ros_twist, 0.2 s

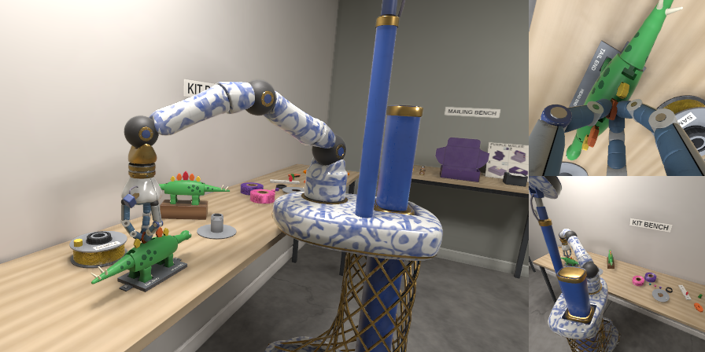R 485 442 114, 2 -2 -100, 97 -26 3, 1, tips 0 -14 145, 6 2 145, -4 2 146. Base. Camera 57 1136 434, 19 -96 -20, -98 -20 6

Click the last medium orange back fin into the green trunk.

twist: {linear: {x: 0.000, y: 0.000, z: 0.000}, angular: {x: 0.00, y: 0.00, z: 0.00}}
gripper: {position: 0.022}
thumb: {thumb_x: 0.000, thumb_y: -0.079, thumb_z: 0.000}
index: {index_x: 0.110, index_y: 0.065, index_z: 0.060}
middle: {middle_x: -0.120, middle_y: 0.070, middle_z: 0.065}
cmd_vel: {linear: {x: 0.000, y: 0.000}, angular: {z: 0.00}}
